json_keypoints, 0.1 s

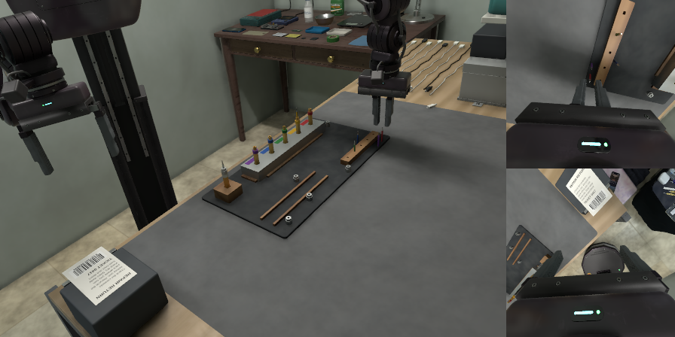R 460 -53 220, 16 7 -99, -16 -98 -10, 110. L 367 621 67, 0 0 -100, -76 -65 0, 16. Base. Camera 1133 91 539, -82 20 -54, 31 94 -13
{"right": {"points": [441.3, -61.3, 338.7, 470.5, 11.0, 226.6, 449.5, -116.7, 214.2]}, "left": {"points": [366.6, 620.4, 186.7, 353.1, 608.8, 66.7, 380.6, 632.4, 66.8]}, "base": [0.0, 0.0, 0.000]}

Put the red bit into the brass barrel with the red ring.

{"right": {"points": [441.5, -61.1, 338.7, 470.7, 11.2, 226.7, 449.7, -116.5, 214.3]}, "left": {"points": [367.7, 620.6, 183.4, 354.2, 609.0, 63.3, 381.7, 632.7, 63.4]}, "base": [0.1, -0.1, -0.001]}
